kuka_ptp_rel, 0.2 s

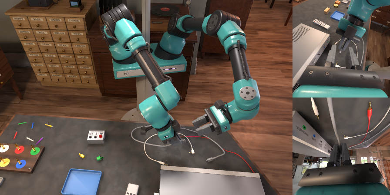R joints -14 58 70 10 38 -75, 782 -22 89, 21 49 -85, -97 23 -11, 9. L joints -3 61 52 50 71 74, 792 54 170, 3 -92 -40, -100 -3 -3, 29. Camera 1267 -226 805, -72 12 -68, 17 98 -1

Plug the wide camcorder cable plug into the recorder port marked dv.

R: GRIP(0.0)
L: PTP_REL {A1 0.44, A2 5.06, A3 -6.33, A4 -1.54, A5 6.50, A6 -4.11}
